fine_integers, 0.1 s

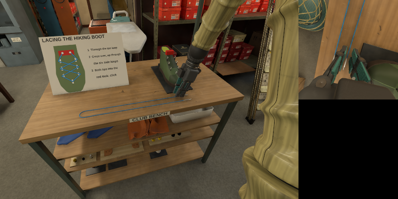R 630 -394 30, 3 26 -96, 99 -11 0, 18. Camera 130 -31 470, 72 -28 -63, -36 -93 0
62980,-39417,2989,-21995,-19617,-2947,1771

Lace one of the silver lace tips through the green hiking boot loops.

62897,-39416,2656,-21997,-19617,-2945,1771
